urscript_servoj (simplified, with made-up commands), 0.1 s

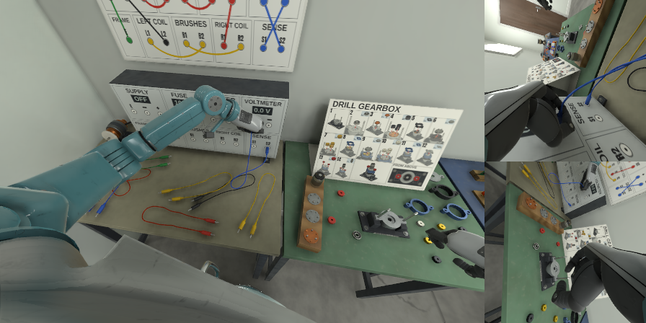R joints -8 30 25 129 52 -83 -51, 376 -371 163, 30 -26 -92, 66 75 0, 11, tips 18 28 106, 17 66 108, 6 43 74. L joints 48 34 -41 87 64 -56 -64, 596 177 175, 55 8 -83, -14 99 0, 0, tips 19 -41 106, 20 -49 107, 7 -45 63. Torso joints 406. Base. Head 21 51. Camera 110 28 618, 59 23 -77, 36 -93 0
right: servoj([-0.1421, 0.5189, 0.4359, 2.2601, 0.9148, -1.4464, -0.8954])
right: rq_move(225)
right: set_thumb([0.018, 0.028, 0.106])
right: set_index([0.017, 0.066, 0.108])
right: set_middle([0.006, 0.043, 0.074])
left: servoj([0.8442, 0.5930, -0.7214, 1.5138, 1.1153, -0.9836, -1.1165])
left: rq_move(255)
left: set_thumb([0.019, -0.041, 0.106])
left: set_index([0.020, -0.049, 0.107])
left: set_middle([0.007, -0.045, 0.063])
set_torso([0.406])
set_base([0.000, 0.000, 0.0000])
set_head([0.3696, 0.8817])

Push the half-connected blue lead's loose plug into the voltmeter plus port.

right: servoj([-0.1431, 0.5187, 0.4374, 2.2599, 0.9158, -1.4458, -0.8967])
right: set_thumb([0.018, 0.028, 0.107])
right: set_index([0.017, 0.066, 0.107])
right: set_middle([0.006, 0.043, 0.073])
left: servoj([0.8518, 0.5900, -0.7225, 1.5099, 1.1176, -0.9907, -1.1149])
left: set_thumb([0.023, -0.067, 0.086])
left: set_index([0.026, -0.027, 0.086])
left: set_middle([0.007, -0.045, 0.064])
set_base([0.000, 0.000, 0.0002])
